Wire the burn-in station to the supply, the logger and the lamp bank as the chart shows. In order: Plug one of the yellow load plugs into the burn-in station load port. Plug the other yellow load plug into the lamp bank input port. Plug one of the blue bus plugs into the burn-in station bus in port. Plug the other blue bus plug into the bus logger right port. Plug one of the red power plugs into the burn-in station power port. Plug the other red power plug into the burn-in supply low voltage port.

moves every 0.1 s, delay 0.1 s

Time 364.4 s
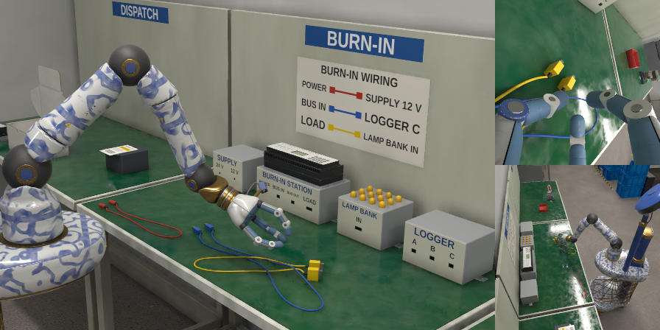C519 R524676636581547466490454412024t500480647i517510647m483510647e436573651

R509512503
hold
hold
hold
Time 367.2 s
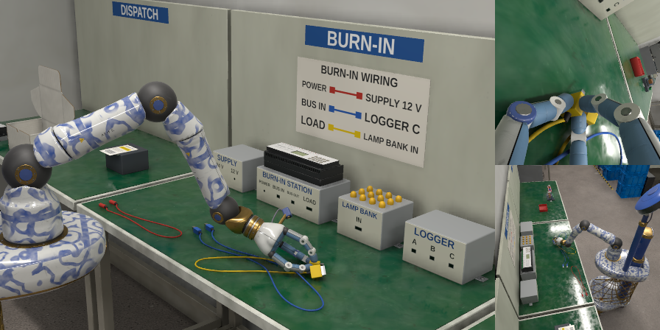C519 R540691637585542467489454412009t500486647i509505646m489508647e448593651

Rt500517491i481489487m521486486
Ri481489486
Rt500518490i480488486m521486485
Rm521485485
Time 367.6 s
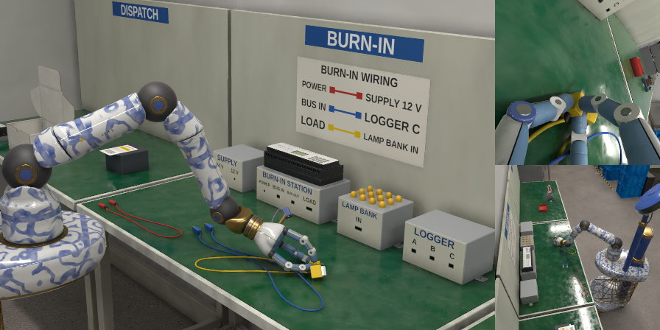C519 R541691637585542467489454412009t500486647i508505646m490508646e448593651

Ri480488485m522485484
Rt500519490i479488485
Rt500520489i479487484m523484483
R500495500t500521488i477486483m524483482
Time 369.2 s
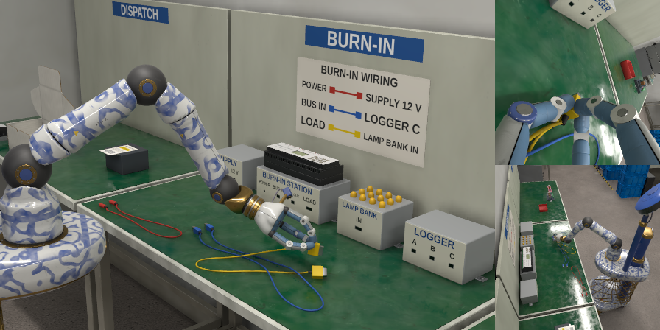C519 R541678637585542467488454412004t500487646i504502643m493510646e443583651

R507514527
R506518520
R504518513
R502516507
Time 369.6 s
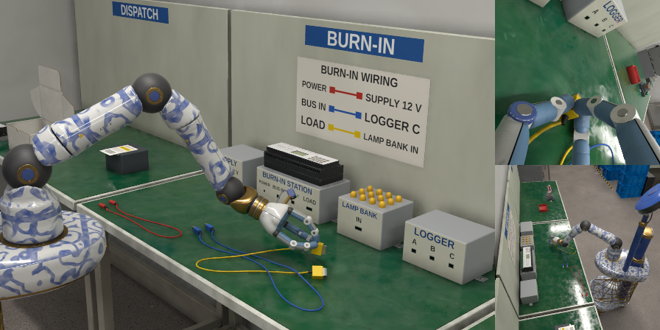C519 R544684648584542467488454412004t500487646i504502643m493510646e445590658

R500513504
R500511502
R500508500
R500505500
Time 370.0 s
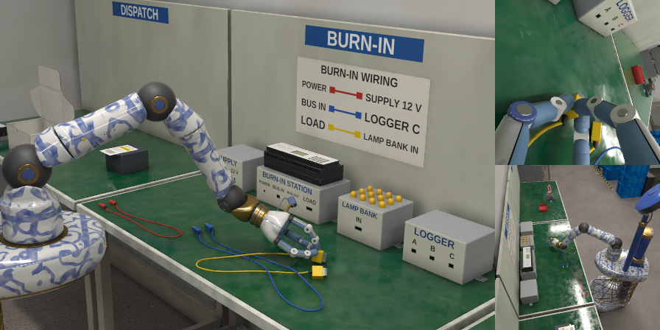C519 R545690650585542467488454412004t500487646i504502643m493510646e447595659

hold
hold
R501501500t500515491i485491489m518486487
R501500500t500505498i495497497m506494497
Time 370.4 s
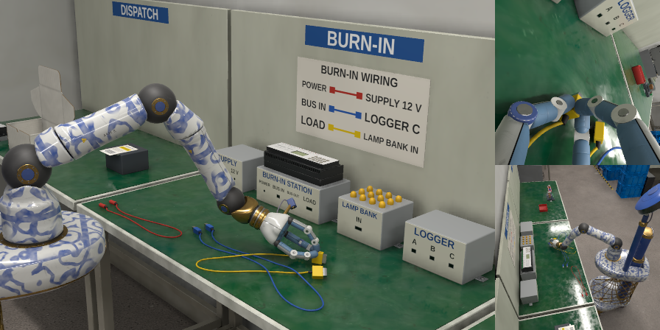C519 R544690650585542467488454412004t500488646i504503643m493511646e447596659

Rt500499500i501500500m499500500
Rt500499500i501501500m499500500
R499500499t500498500i501501500m498500500
R497501499t500498500i502501500m498500500
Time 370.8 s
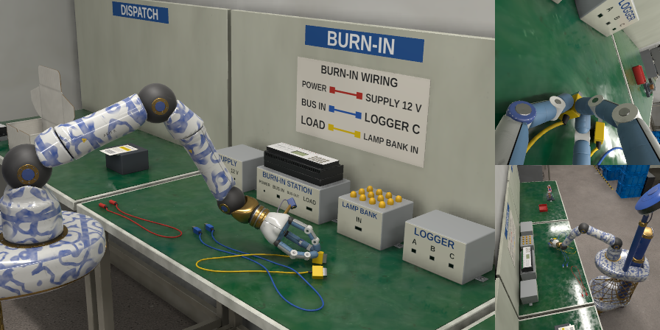C519 R545690650585542467489454412007t500486647i506503643m492512646e447596659

R494502500500502500500t500494500i507504501m494501500
R492502501500505500500t500490500i513507502m488502500
R493503502500505500500t500492500i512507502m490501500
R495503501i509505502m493500500
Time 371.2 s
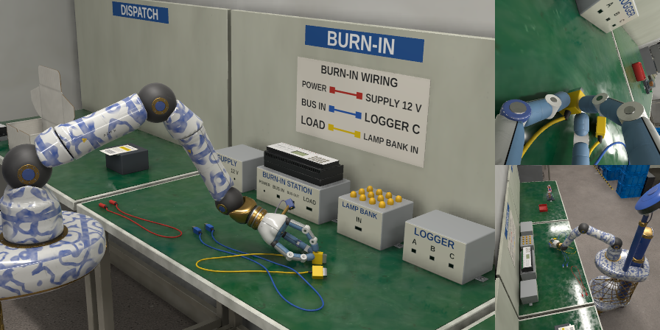C519 R542691650584542465486454412019t500480647i511506644m486513646e447596660

Rt500499500i505503501
R499500500501501500500i503502501
hold
hold
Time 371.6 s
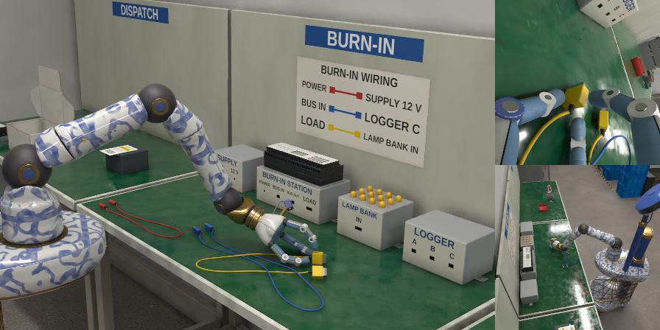C519 R541692651583542463483455412032t500475647i520511646m479513646e447596661

R499502498499494500500
R499504497499488500500
R499504497500489500500
R499503499500493500500
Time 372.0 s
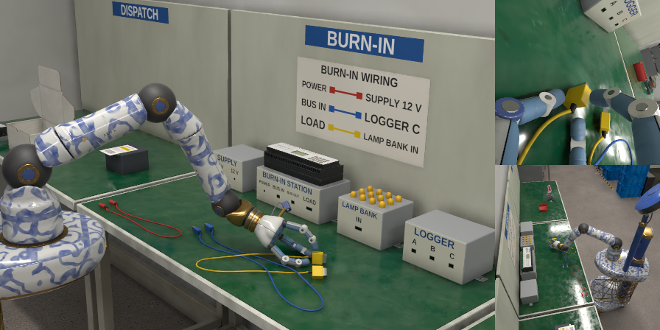C519 R541693650585542469490454412033t500475647i521512646m479513646e447595659

Rm499499500
hold
hold
R500502499t500505500i496498500m502496501
hold
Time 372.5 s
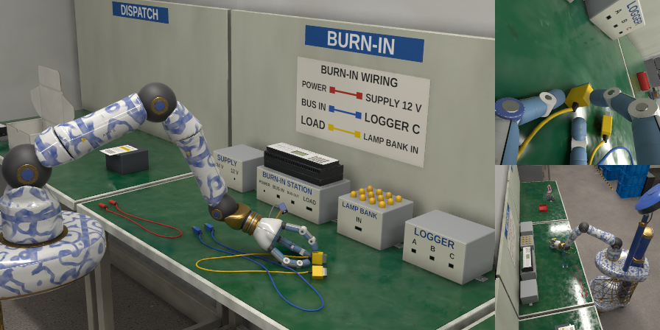C519 R541693650587542474496454411032t500476647i521512646m481513646e447595657

Rt500505500i496498500m502496500
Rt500505500i496498500m504496500
Rt500505500i501500500m504496500
Rt500505500i501500500
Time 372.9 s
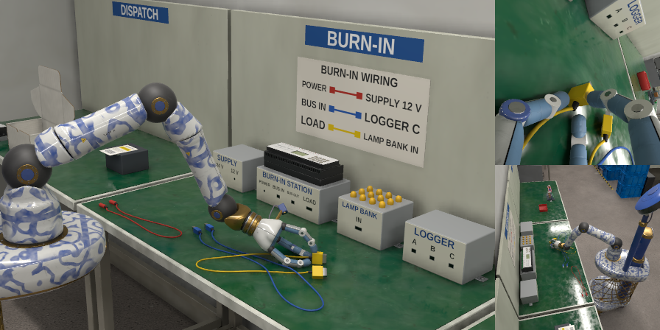C519 R540693650587542474496454411024t500481647i518510647m484511647e448595657

Rt500506500m504497500
Rt500506500m504497500
Rt500506500m505497500
Rt500506500m505497500
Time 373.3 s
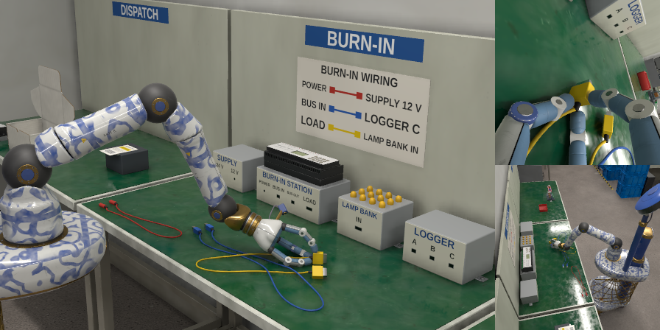C519 R541694650587542474496454411016t500488647i519511647m489507647e448595657

Rt500507499m500499499
Rt500508499
Rt500508498
R500500500t500503498i497498499m504497498
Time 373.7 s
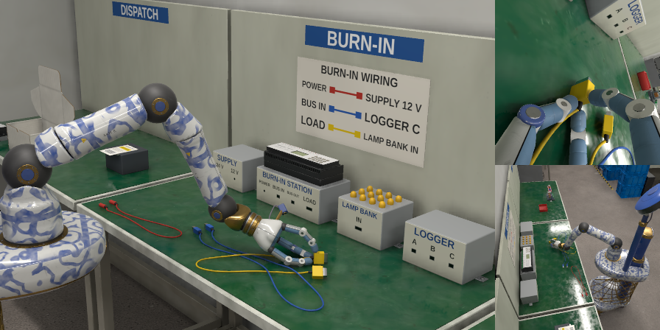C519 R541694650587542474496454411013t500493648i520512647m489507648e448595657

Rt500508495i488493495m512493494
Rt500514491i481489490m519489489
Rt500518489i477487487m523487485
hold
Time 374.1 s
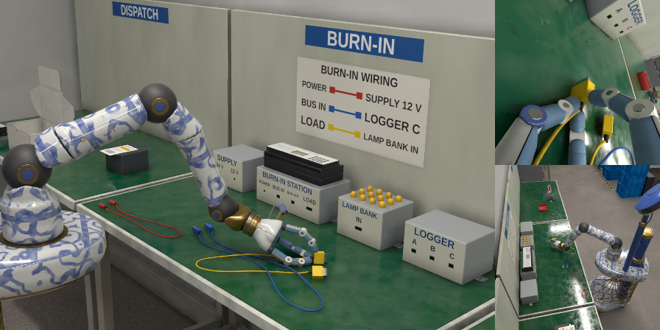C519 R541694650587542474496454411010t500495647i520511647m489506647e448595657

Rt500515491i481489490m519489488
Rt500512493i484491492m517491491
hold
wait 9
R500498500
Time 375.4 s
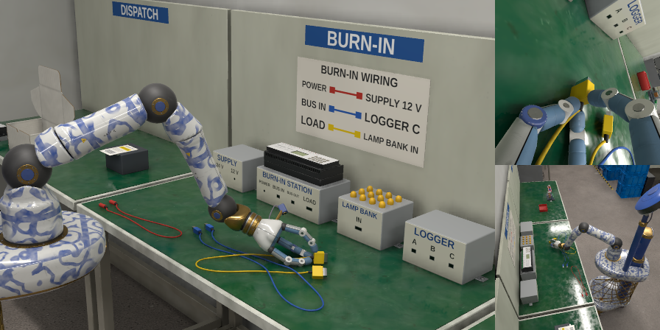C519 R541694650587542474496454411010t500495647i519511647m490506647e448595657

R500496500
R500493500
R500492500t500511494i488493495m515492492
R500488500t500512493i488493494m516491491
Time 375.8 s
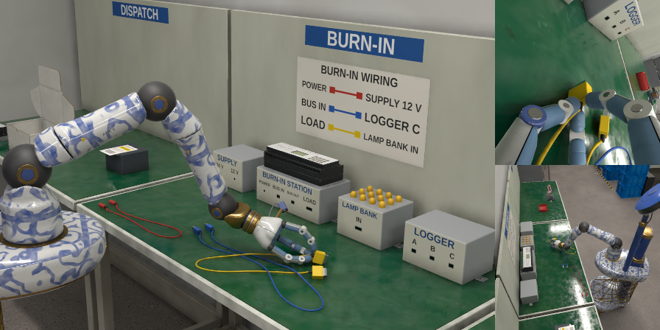C519 R541692650587542474496454411007t500495647i516509645m490506647e447594657

R500487500t500513493i491495495m517491490
R500490500i496498498
hold
hold
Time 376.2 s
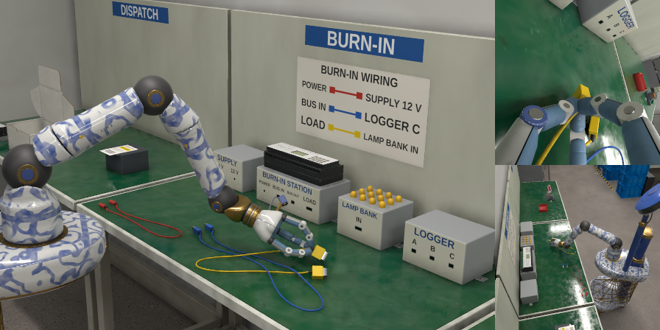C519 R541687650587542474496454411000t500495647i507503641m490506647e445590657

Rm517490490
R500499501502500500500
R498495505511499496500
R496489510521499493500
R494486515527498492500t500513492i496498497m518489489
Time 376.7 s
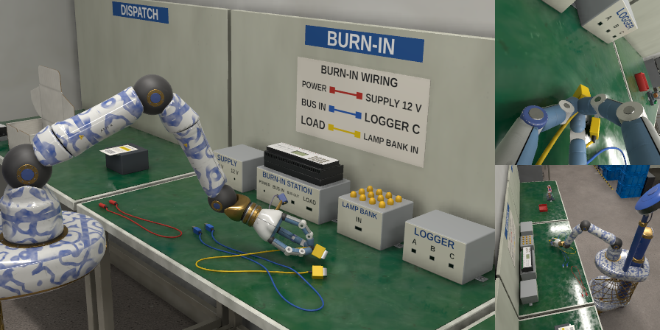C519 R540687651588542477495460408000t500495647i507503641m490506647e445589655

R494485519528498492500t500515491i494497496m520488488
R493486522528497493500t500516490i492496495m522487486
R492486525529496495500t500517489i491495494m522487485
R492486527529496496500
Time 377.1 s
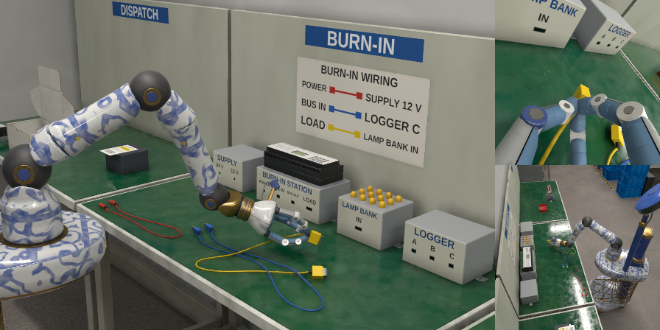C519 R538681659593537495495499400000t500496647i507503641m490506647e445585645

R492487529529496497500
R491490531528496498500t500517490
R491493532528495499500
R491496533528494501500i491495495
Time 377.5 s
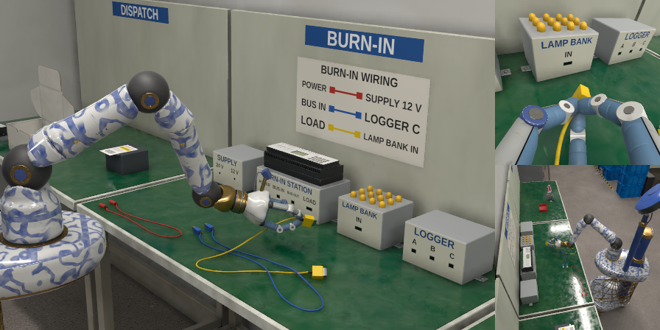C519 R535675672594530513500540408000t500496647i507504641m490506647e446585637

R491498534528494502500
R492501534528493503500
R493504533528493504500i491495494e511524486
R494506532528492505500e512529487
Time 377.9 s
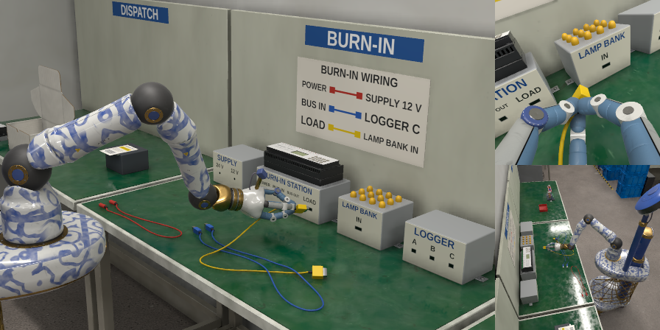C519 R531674687592523532505573432000t500496647i507503642m490506647e449591630

R494509531527492506500
R496512529527491507500
R497513527526491508500
R499515525523491508500
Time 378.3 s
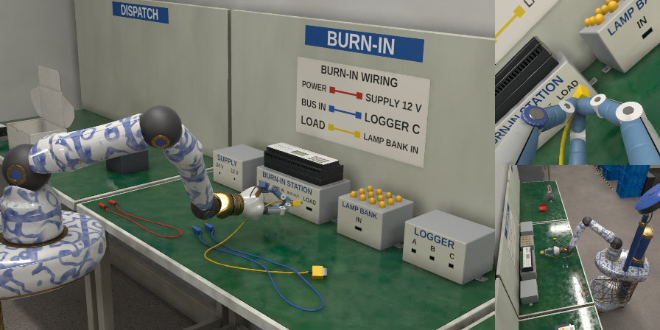C519 R529677701586514549503594467000t500496647i507503642m490506647e454604624

R501516523518492507500
R504515519511495504500
R505511514
R503507508
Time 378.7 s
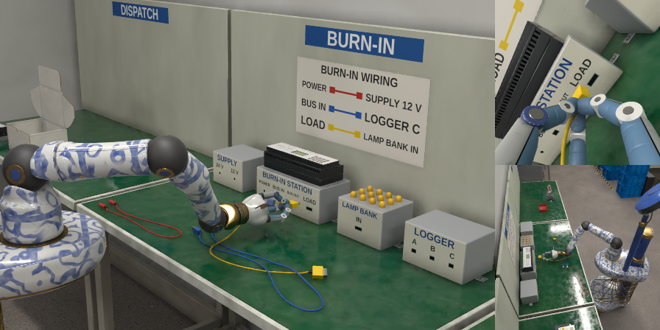C519 R529683711580507560496600494000t500496647i507503642m490506647e457619622

hold
Rt500515491i494497496m520488488
Rt500512493i497498498m517490490
R501500499
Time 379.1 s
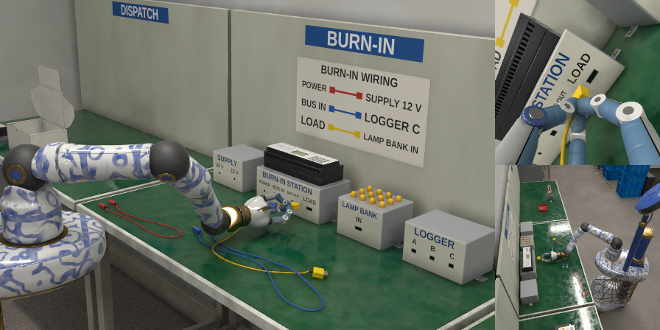C519 R530685713580507560496600494000t500496647i507504642m490506647e457621624

R505501496500501500500i496498498
R509503493500502500500t500513493m518489490
R510504492500503500500t500513492i495498497
R509503493499504499500t500514492m518489489e501502505
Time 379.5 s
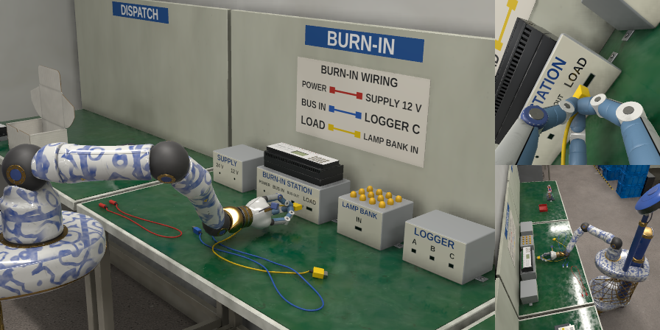C519 R532685712581507559496600494000t500496647i507503642m490506647e457622623

R508502495i494497497m519489489
R507502498500502500500m519488488
Rt500515491i494497496m520488488
R501500500i493497496
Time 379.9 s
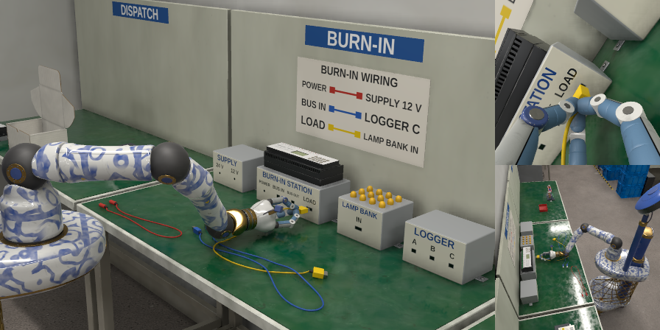C519 R536687709583506556497600494000t500496647i507503642m490506647e457623625

Rt500516491m521488487
Rm521487487
R500500500500499500500t500516490i492496495m522487486
R502500501500496500500t500516490
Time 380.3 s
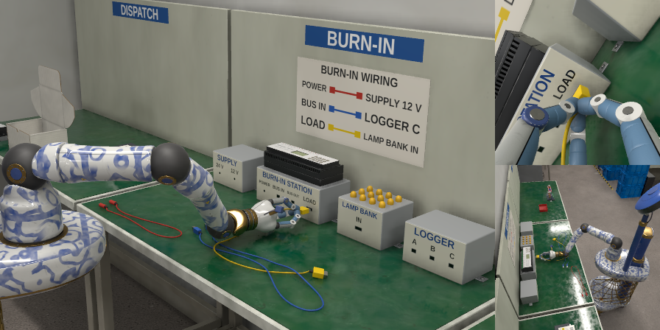C519 R536687709583506555496600494000t500496647i507504642m490507647e457623625

R504501501499494500500
R504501501499496500500
R502501502
R501501503500499500500
